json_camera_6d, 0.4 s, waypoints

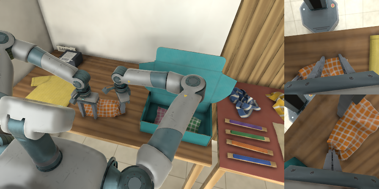R -111 91 1078, -3 71 71, -37 -67 65, 2. L -289 115 1045, -4 71 70, -98 -17 12, 58. Base. Camera 840, 3 -71 -70
{"right": {"position": [-0.111, 0.091, 1.078], "rotation": [-0.930, 0.237, -0.281, -0.367, -0.667, 0.648], "gripper": 0.002}, "left": {"position": [-0.289, 0.115, 1.045], "rotation": [-0.207, 0.680, -0.703, -0.978, -0.170, 0.123], "gripper": 0.058}, "base": [0.000, 0.000, 0.000]}

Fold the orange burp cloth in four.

{"right": {"position": [-0.111, 0.093, 1.081], "rotation": [-0.930, 0.240, -0.279, -0.367, -0.663, 0.653], "gripper": 0.001}, "left": {"position": [-0.289, 0.117, 1.048], "rotation": [-0.207, 0.679, -0.705, -0.978, -0.169, 0.124], "gripper": 0.048}, "base": [0.000, 0.000, 0.001]}
